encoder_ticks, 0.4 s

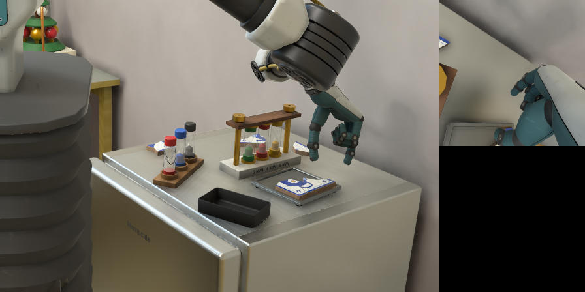R joints -14 59 94 29 -84 82, 286 -606 782, -26 12 -96, 19 -97 -17, 38, tips 15 10 124, 15 83 125, 6 43 74, -10 40 66, -21 39 59. Torso joints 338. Base. Camera -928 -201 1251, 93 -14 -34, -13 -99 5
1887,2718,3112,2378,1093,2981,38,15,10,124,15,83,125,6,43,74,-10,40,66,-21,39,59,338,0,0,2048

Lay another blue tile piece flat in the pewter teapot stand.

2245,2539,2777,2189,1085,3004,38,15,11,124,15,83,125,6,43,74,-10,40,66,-21,39,60,338,0,0,2048
